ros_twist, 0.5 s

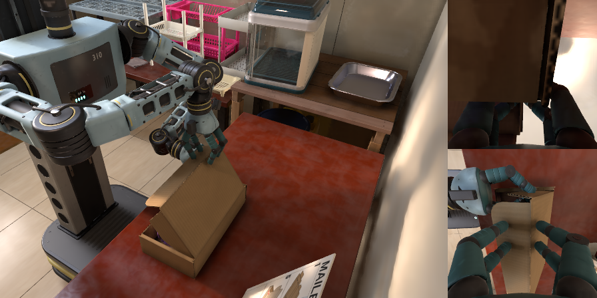R 473 38 808, 10 0 -100, 100 1 10, 39, tips 19 -28 130, 19 27 130, -19 27 131, -19 -26 130. L 492 98 721, 100 2 -6, -2 100 -1, 0, tips 19 6 130, 19 -6 130, -19 -8 130, -19 4 131. Base. Camera 845 -535 1352, -38 69 -61, 87 50 2

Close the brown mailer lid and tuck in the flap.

right_twist: {linear: {x: -0.023, y: -0.087, z: 0.030}, angular: {x: 0.00, y: 0.00, z: 0.00}}
right_gripper: {position: 0.045}
right_thumb: {thumb_x: 0.000, thumb_y: -0.027, thumb_z: 0.004}
right_index: {index_x: 0.000, index_y: 0.026, index_z: 0.006}
right_middle: {middle_x: 0.000, middle_y: 0.028, middle_z: 0.005}
right_ring: {ring_x: 0.000, ring_y: -0.029, ring_z: 0.008}
left_twist: {linear: {x: 0.000, y: -0.001, z: 0.000}, angular: {x: 0.00, y: 0.00, z: 0.00}}
left_gripper: {position: 0.000}
left_thumb: {thumb_x: 0.000, thumb_y: 0.000, thumb_z: 0.000}
left_index: {index_x: 0.000, index_y: 0.000, index_z: 0.000}
left_middle: {middle_x: 0.000, middle_y: 0.000, middle_z: 0.000}
left_ring: {ring_x: 0.000, ring_y: 0.000, ring_z: 0.000}
cmd_vel: {linear: {x: 0.000, y: 0.000}, angular: {z: 0.000}}
